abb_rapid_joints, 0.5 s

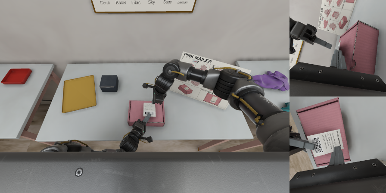R joints 60 14 -85 78 -70 -22 57, 499 -56 132, 1 20 -98, 100 -2 0, 0. L joints 18 14 -101 78 61 -9 -53, 413 -25 109, 84 -52 -15, -17 0 -99, 0. Torso joints 930. Base. Head 0 59. Camera 119 1 830, 52 0 -86, 0 -100 0
T_ROB_R: MoveAbsJ [60.2,14.0,-84.7,77.6,-69.7,-21.6,56.5], vmax, fine, tool0;
T_ROB_R: g_MoveTo 0.0;
T_ROB_L: MoveAbsJ [17.6,13.7,-101.2,78.0,60.7,-9.4,-52.6], vmax, fine, tool0;
T_ROB_L: g_MoveTo 0.1;
Set_torso [929.5];
Set_base [0.0,0.0,0.0];
Set_head [0.0,59.0];

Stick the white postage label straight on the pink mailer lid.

T_ROB_R: MoveAbsJ [57.7,9.8,-86.6,69.0,-64.5,-21.7,51.1], vmax, fine, tool0;
T_ROB_R: g_MoveTo 0.3;
T_ROB_L: MoveAbsJ [16.5,12.7,-100.7,74.2,60.3,-7.5,-50.7], vmax, fine, tool0;
T_ROB_L: g_MoveTo 0.4;
Set_base [0.1,0.0,0.0];
